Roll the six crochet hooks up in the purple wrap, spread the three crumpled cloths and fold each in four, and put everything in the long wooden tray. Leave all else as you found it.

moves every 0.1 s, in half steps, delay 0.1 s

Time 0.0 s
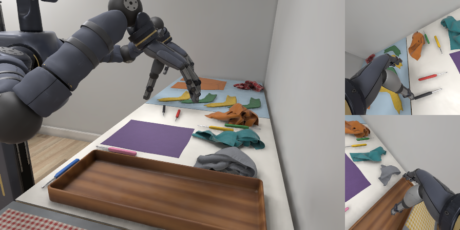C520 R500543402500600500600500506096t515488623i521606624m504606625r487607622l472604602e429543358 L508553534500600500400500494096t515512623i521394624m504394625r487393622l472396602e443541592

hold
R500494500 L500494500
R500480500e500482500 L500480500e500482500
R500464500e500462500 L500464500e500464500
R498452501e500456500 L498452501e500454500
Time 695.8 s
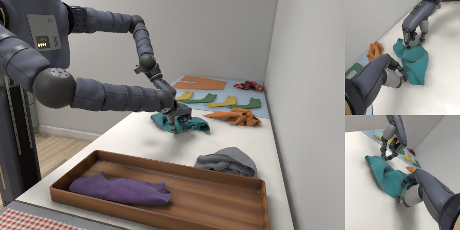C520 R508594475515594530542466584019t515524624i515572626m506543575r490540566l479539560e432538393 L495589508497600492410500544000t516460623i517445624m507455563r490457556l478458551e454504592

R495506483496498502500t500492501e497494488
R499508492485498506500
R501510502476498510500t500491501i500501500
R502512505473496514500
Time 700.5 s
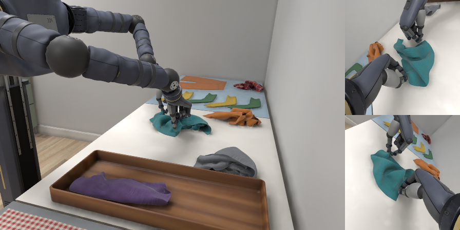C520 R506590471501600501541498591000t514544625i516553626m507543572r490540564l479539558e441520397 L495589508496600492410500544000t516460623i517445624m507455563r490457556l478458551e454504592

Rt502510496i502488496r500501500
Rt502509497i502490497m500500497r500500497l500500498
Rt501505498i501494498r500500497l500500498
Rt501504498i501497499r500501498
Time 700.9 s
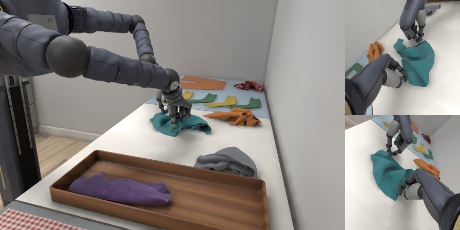C520 R506590471501600502541498591000t514541625i517551626m506544569r490540561l479539555e441521397 L495589508496600492410500544000t516460623i517445624m507455563r490457556l478458551e454504592

Rt501503498m500500501r499501501l500500501
Rt501502499i500501500m500500503r500500503l500500502
Rm500500504r500499504l500500503
Rt500504499i500501500m500500503
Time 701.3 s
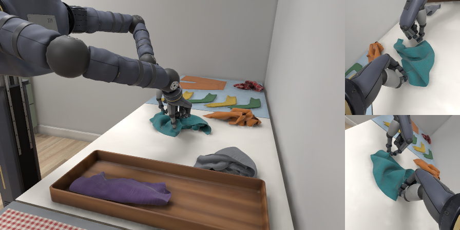C520 R506590471501600502541498591000t514539625i517550625m506543571r490540563l478539557e441521397 L495589508496600492410500544000t516460623i517445624m507455563r490457556l478458551e454504592

Rt500504499m500500502
Rr500500501l501500501
Rt501503499i500502500m500500501
Rm500500501
hold
Rt500504499
Ri500501500
hold
Ri500502500
hold
Rt500503499
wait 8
R499500503
R501502506500498500500
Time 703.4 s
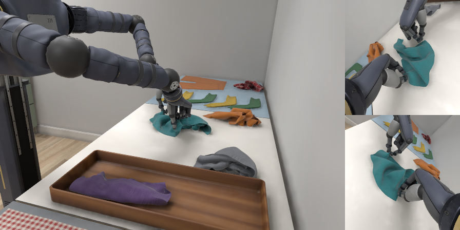C520 R506591472501600502541498591000t514538625i518550625m506543574r490540565l479539559e441521397 L495589508496600492410500544000t516460623i517445624m507455563r490457556l478458551e454504592

R499504507t501495499i499510501r500500501l500500501
R499504507500498500500t500499499i499506501
R499504507500496500500t500491500i498514501
R501502508t500498500i499508500
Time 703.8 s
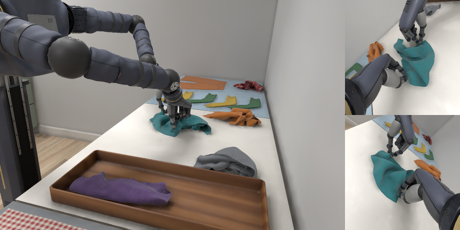C520 R506591473501600502539498592002t514534624i516558627m506543574r490540566l479539560e442522399 L495589508496600492410500544000t516460623i517445624m507455563r490457556l478458551e454504592

R500504509500498500500t500491500i498512499
R499504507t501486500i499516499
R499508503t501484500i499517500
R500512500t500488500i499512500
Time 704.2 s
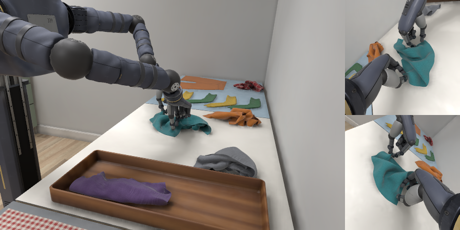C520 R506592475501600502539498592021t515522624i515573626m506543574r490540566l479539560e442523400 L495589508496600492410500544000t516460623i517445624m507455563r490457556l478458551e454504592

R500514500i500505500
R500514500t500498500
R500516500i500499499
R500514500t500501500i500499500
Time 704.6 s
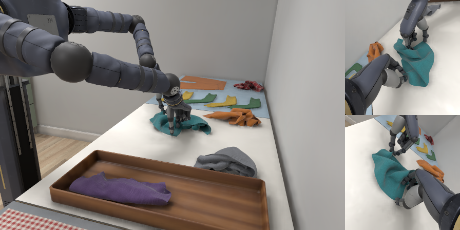C520 R506596475501600502539498592029t515516624i515577626m506543574r490540566l479539560e441525401 L495589508496600492410500544000t516460623i517445624m507455563r490457556l478458551e454504592

R500508500
hold
hold
hold
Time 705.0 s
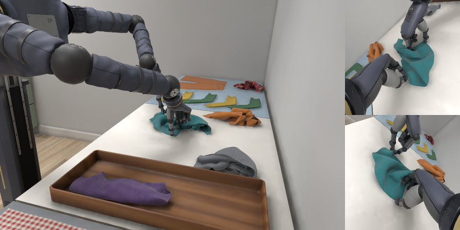C520 R506596475501600502539498592029t515516624i515577626m506543574r490540566l479539560e441525402 L495589508497600492410500544000t516460623i517445624m507455563r490457556l478458551e454504592

Rt500503500i500498499
Rt500506500i500493499r500500499
Rt501512498i501487498m500500497r500500497l500500497
R500504500t501518497i502483497
Rm500500497r500500497
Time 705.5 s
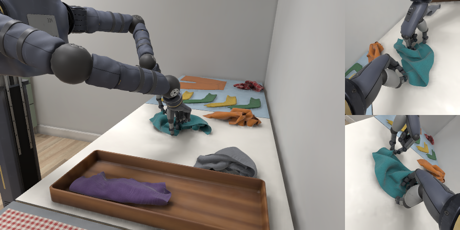C520 R506597475501600501539498592008t516529622i516562623m506543571r490540563l479539557e441525402 L495589508496600492410500544000t516460623i517445624m507455563r490457556l478458551e454504592

Rt500507499i500494499m500500497r500500497l501500498
Ri500500501
Rt500498501i499503501m500500499r500500499
Rt500494502i499507502m500500502r500500502l500500502
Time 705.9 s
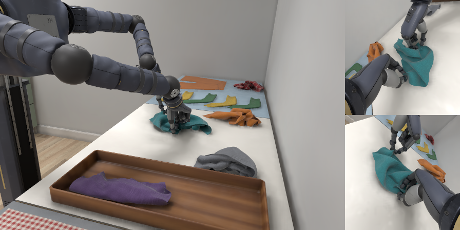C520 R506597475501600502539498592004t516533622i516561623m506543569r491540561l479540556e441526402 L495589508496600492410500544000t516460623i517445624m507455563r490457556l478458551e454504592

Rt499491502i498510502m500499504l500499502
Rt499490502i499509502l500499502
Rt499491501i499508501m500500502r500500502l500500502
Rt500492501m500501502
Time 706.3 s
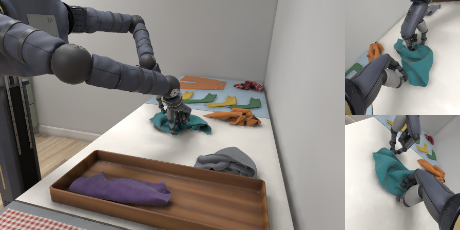C520 R506596475501600502539498592017t515525624i515571625m506543573r491540564l479539558e441525402 L495589508497600492410500544000t516460623i517445624m507455563r490457556l478458551e454504592

R499504498i500504500r499500502
Rt500498501i500499500l500500501
Rt500505499i500494499
Rt501512498i501488498m500500497r500501498l500500498
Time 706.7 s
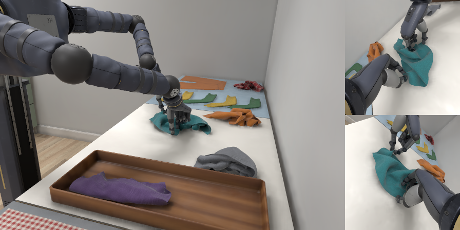C520 R506596475501600502539498592019t515524624i515571625m506543574r490540566l479539559e441525402 L495589508497600492410500544000t516460623i517445624m507455563r490457556l478458551e454504592

Rt501518496i502483496r500500497
Rm500500497l501500497
Rt501511497i501491497m500500497r500500497l501501497
Rt500503500i500498500m500500497r500500497
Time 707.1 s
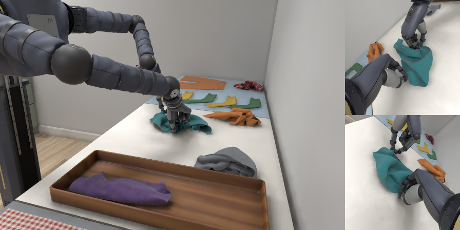C520 R506597475501600502539498592000t516539621i517556622m507543570r490540562l479539556e441526402 L495590508496600492410500544000t516460623i517445624m507455563r490457556l478458551e454504592

Ri500498500m500500497l501501498
Ri500499501m500500497r500501497l500500498
Rt501505499i501495499m500500497l500500498
Rt500503500i500497500m500500497r500501497l500500498
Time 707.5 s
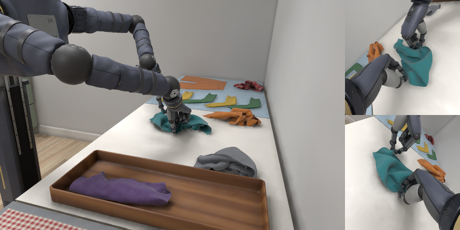C520 R506597475501600502539498592000t515539622i517556623m507544566r490541559l479540554e441526402 L495589508496600492410500544000t516460623i517445624m507455563r490457556l478458551e454504592

Rt501508498i501493498m500500497l500501498
Ri501492498m500501498r500501498
Rt501510497i501490497m500501498
Rt501511496r500501499l500501499
Rt501512496i502489496r500501499
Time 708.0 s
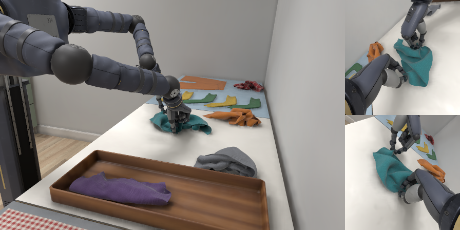C520 R506597475501600502539498592000t515540623i517555624m507545563r490542556l478542551e441525402 L495589508496600492410500544000t516460623i517445624m507455563r490457556l478458551e454504592

hold
Rr499501499
Ri502488496
Rt502512496
Ri502488495
Rt502514495i502488495
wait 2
R496490491500510500500 L504490500
R490476482501520502500 L507480501499498498500
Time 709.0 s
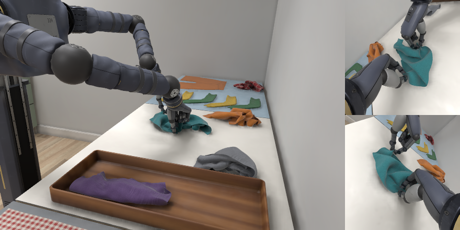C520 R506596474501600502541498591000t515540623i517555624m507545563r490543556l478542551e441524400 L495589508496600492410500544000t516460623i517445624m507455563r490457556l478458551e454504592

R489468479501524502500 L509476500
R489466479503524501500e500450465 L509476500
R491466480503524501500e500446470 L512474501499498498500
R491466480503524501500e495452469 L512474501
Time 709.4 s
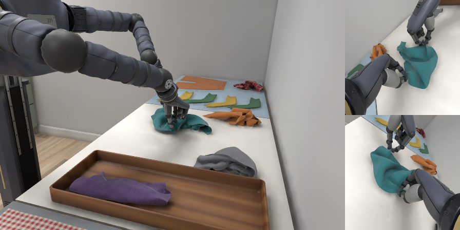C520 R503589469501600503557497582000t515540623i517555624m507545563r490543556l478542551e441514392 L497583508498600491410502543000t516460623i517445624m507455563r490457556l478458551e453502593

R492466482501524502500 L512474501
R494466481501524502500 L512474501499498498500
R494464481501524502500 L513472501
R494464481501524502500 L513470499
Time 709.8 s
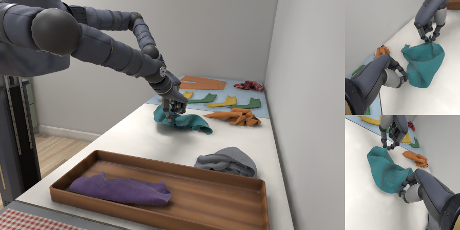C520 R502580465500600504573497569000t515540623i517555624m507545563r490543556l478542551e439505387 L501577509499600491409503542000t516460623i517445624m507455563r490457556l478458551e452500594

R495462483503526501500 L514468498499498498500
R495464483503526501500 L513470499
R495462483502524499500 L513468499499496498500
R495460483502524499500 L517466499499494498500
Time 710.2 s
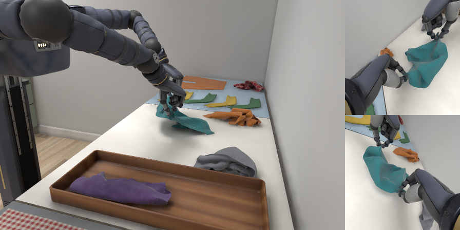C520 R501572461502600505584496554000t515540623i517555624m507545563r490543556l478542551e437500382 L504570508500599490408504540000t516460623i517445624m507455563r490457556l478458551e451498594

R496460482502524499500 L516466497499494498500e502482499
R498460481502524499500 L518464496499494498500
R499458483504524498500 L519462498499494498500
R499458483504524498500t502513495 L519462498499494498500
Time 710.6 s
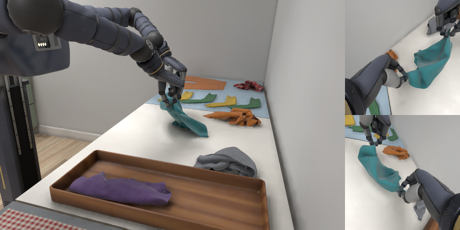C520 R500563457504600507593494537000t515540623i517555624m507545563r490543556l478542551e434496378 L508562508502599489407506535000t516460623i517445624m507455563r490457556l478458551e452495594

R501456482502524499500e492474492 L520460496501494497500
R503456481502524499500e493472494 L520460496501494497500
R502458484502524499500e493478494 L520460496499494498500
R503458486504524498500e494480496 L518460496498494496500
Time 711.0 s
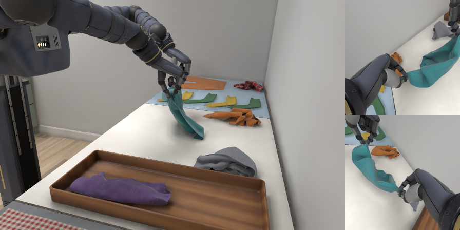C520 R501553453506599508598492519000t515540623i517555624m507545563r490543556l478542551e433491377 L512553507504599489405508531000t516460623i517445624m507455563r490457556l478458551e453492592

R503460488504524498500e495476498 L518460496498494496500
R503458488502522499500e496476500 L516460497499494498500
R504460489500518500500 L516462497
R505462491500516500500 L516464497
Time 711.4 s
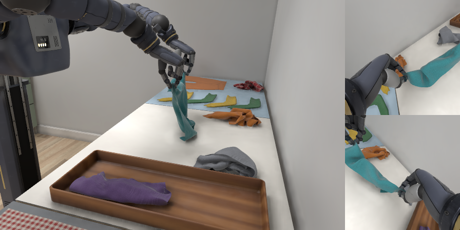C520 R502544451508599509600491503000t515540623i517555624m507545563r490543556l478542551e432486377 L516545506506599489404509528000t516460623i517445624m507455563r490457556l478458551e454490591

R505464491500514500500 L514462498
R505462491500514500500 L514464498e502482495
R505462491500514500500 L514464496e505482491
R505464491500514500500 L512464497e502484495
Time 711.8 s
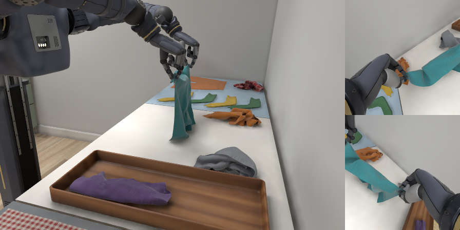C520 R503537449509599508599491494000t515540623i517555624m507545563r490543556l478542551e431482378 L519537506506599489404509528000t516460623i517445624m507455563r490457556l478458551e455486590

R508464492500514500500 L512464497
R508464494500514500500 L512464497
R508464494500514500500 L513462499
R508468494498512501500 L510466498
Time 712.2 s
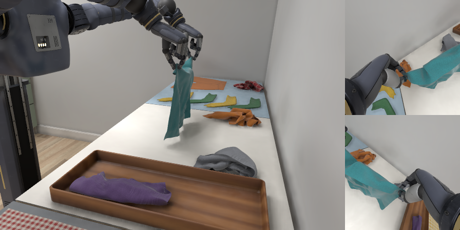C520 R505530447510599507598491483000t515540623i517555624m507545563r490543556l478542551e432478379 L522529505506599489404509528000t516460623i517445624m507455563r490457556l478458551e455484588

R505480498 L506480499
R502494499500502500500
hold
hold
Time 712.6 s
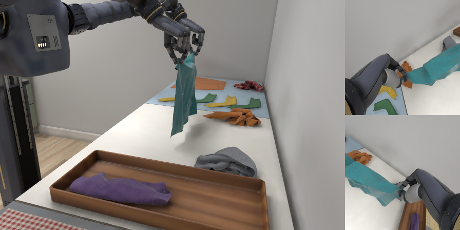C520 R506527447510599507598491480000t515540623i517555624m507545563r490543556l478542551e432477380 L523527505506599489404509528000t516460623i517445624m507455563r490457556l478458551e455483588

hold
hold
hold
hold
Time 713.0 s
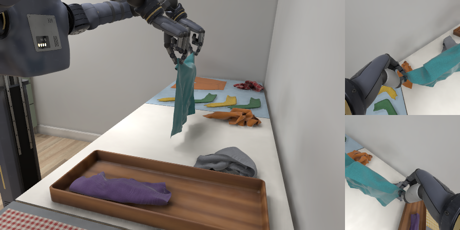C520 R506527447510599507598491480000t515540623i517555624m507545563r490543556l478542551e432477380 L523527505506599489404509528000t516460623i517445624m507455563r490457556l478458551e455483588

hold
hold
hold
hold
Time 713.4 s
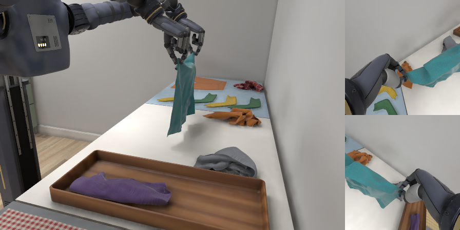C520 R506527447510599507598491480000t515540623i517555624m507545563r490543556l478542551e432477380 L523527505506599489404509528000t516460623i517445624m507455563r490457556l478458551e455483588

hold
R506500499 L507500497
R542500486e507500510 L544500490
R580502474 L581502480
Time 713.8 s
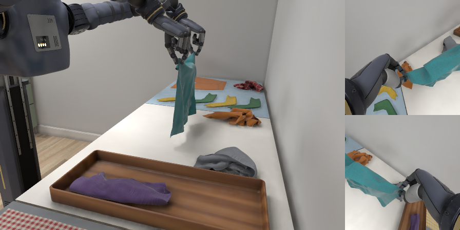C520 R511527445510599507598491480000t515540623i517555624m507545563r490543556l478542551e433477382 L529527504506599489404509528000t516460623i517445624m507455563r490457556l478458551e457482586

R589506470 L591506478
R577510473 L581508480e535492450
R557508480 L562508486
R541506484 L542506492
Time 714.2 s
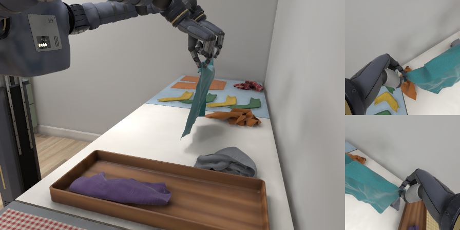C520 R527529440509599507598492480000t515540623i517555624m507545563r490543556l478542551e437481387 L545529500506599489404508528000t516460623i517445624m507455563r490457556l478458551e465481575

R526510491 L527510497
R515514495 L516514497
R498524501 L500526500
R483534505e495506489 L483534505
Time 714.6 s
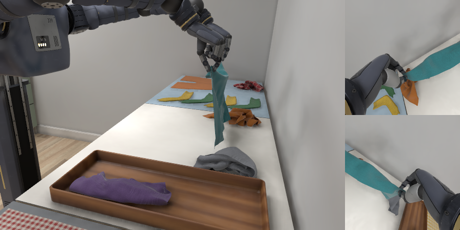C520 R530532439510599507598492480000t515540623i517555624m507545563r490543556l478542551e438484388 L548532500506599489404509528000t516460623i517445624m507455563r490457556l478458551e467483572

R467542510 L467542510
R459546511 L457548512
R456550510 L455550513
R455550513 L455548513
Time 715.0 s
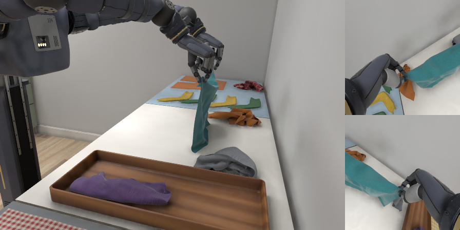C520 R520544442510599507598491480000t515540623i517555624m507545563r490543556l478542551e437487384 L538544503506599489404509528000t516460623i517445624m507455563r490457556l478458551e464487578

R452548515 L454548514e482512528
R450546515e494510487 L450546515
R447546514 L446544515
R444546516 L444546516
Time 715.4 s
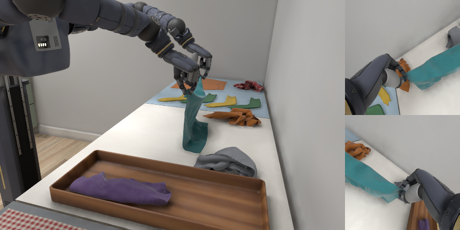C520 R509554445510599507598491480000t515540623i517555624m507545563r490543556l478542551e436490381 L527554506507599489404509528000t516460623i517445624m507455563r490457556l478458551e460490585

R444544516 L444544516
R444540516501500502500 L444542516
R442540517502500504500e498512495 L444540516502500504500
R442538517501500506500 L443538519501500506500
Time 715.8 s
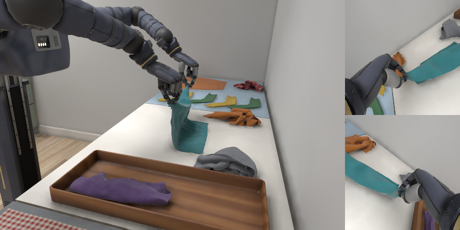C520 R498562448509599507598492480000t515540623i517555624m507545563r490543556l478542551e435494379 L516562509506599489404508528000t516460623i517445624m507455563r490457556l478458551e455495591

R441536519501500506500 L440536518501500506500
R439536520501500506500 L438534518502500505500
R438532518501500506500 L438534518502500505500e476508519
R439532516501500506500 L440532518502500505500
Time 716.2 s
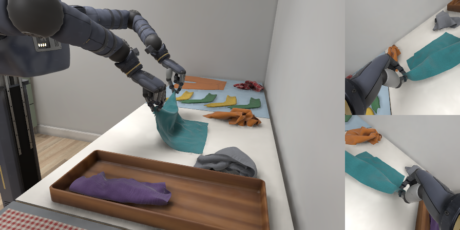C520 R485570452505600508598497480000t515540623i517555624m507545563r490543556l478542551e435499379 L503570513502600490404504528000t516460623i517445624m507455563r490457556l478458551e449499596

R442530517501500506500e504516505 L442528517501502506500
R444528518501500506500e504516509 L444528516501502506500
R446524517e506516508 L446526515502500504500e487508510
R447522514e504518509 L448522516e475510518
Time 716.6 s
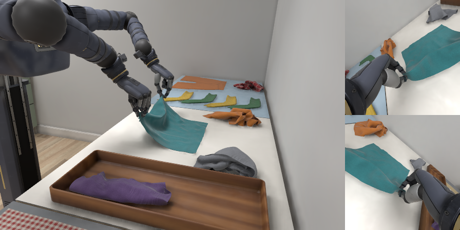C520 R472576456502600508598500480000t515540623i517555624m507545563r490543556l478542551e436502381 L490576517498600491404501528000t516460623i517445624m507455563r490457556l478458551e443500600

R449520514e505522511 L450520515
R452518515e506522513 L452520515
R458520514e506522513 L457520512
R465522511e505522511 L463522510
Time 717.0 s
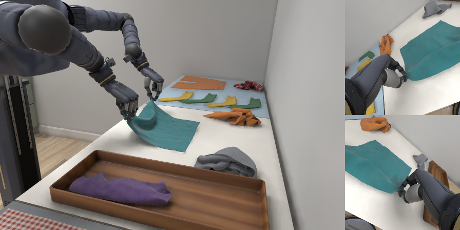C520 R461581459502600508598500480000t515540623i517555624m507545563r490543556l478542551e437507383 L479581520498600491404501528000t516460623i517445624m507455563r490457556l478458551e437503604

R471524508e505520511 L473524508
R478528505e503522512 L479526507
R485530505e501522508 L483530505
R488530503e501520506 L488530503e502512499
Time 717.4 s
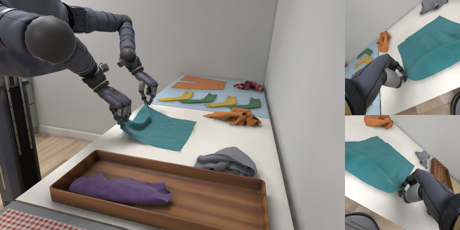C520 R456587461501600508598500480000t515540623i517555624m507545563r490543556l478542551e438512385 L474587521498600491404501528000t516460623i517445624m507455563r490457556l478458551e436504605

R494520501 L494518501
R498506501 L498506501
hold
hold
R493508494 L494508501
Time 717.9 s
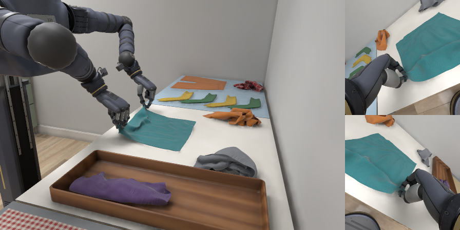C520 R456589461501600508598500480000t515540623i517555624m507545563r490543556l478542551e438514386 L474589522498600492404500528000t516460623i517445624m507455563r490457556l478458551e436506605

R485516491 L490516502
R485518491 L490518502
R489518494 L492518501
R494518496 L495518502
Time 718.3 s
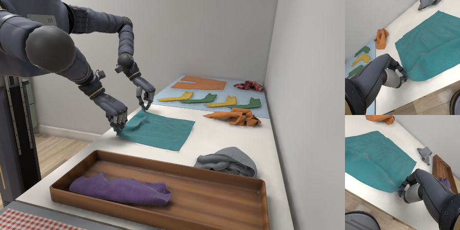C520 R453592459501600508598500480000t515540623i517555624m507545563r490543556l478542551e437517385 L472592522498600492404501528000t516460623i517445624m507455563r490457556l478458551e437507604

R497518497 L496518502
R498518496 L498518501
R498516496t502512496i502489496 L500516500t501488496i502512496
R497510499t502510497i501490497 L498510501t500489496i501510496
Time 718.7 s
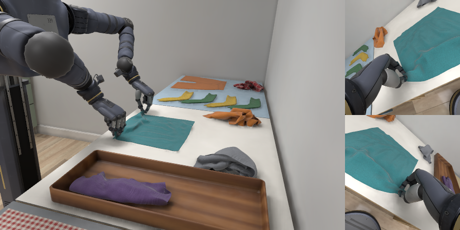C520 R453596458501600508598500480000t515540623i517555624m507545563r490543556l478542551e436519385 L471596522498600492404500528000t516460623i517445624m507455563r490457556l478458551e438508603

R496502502t502509497i501491497e502500505 L496504500t500490497i501509497
R495500502t501505498i500495498m500500502r500499502l500499501e503496503 L495502502t500494498i501505498m500500502r500501502l500501501
R494502501t501498500i500502500m500499507r500499504l501498505e501500502 L495500502t500502500i500498500m500501504r500501503l501502505
R494502501t501490501i499509501r500498508l501497506e500502500 L495500502t499509501i499492501m500501509r500502508l501502506
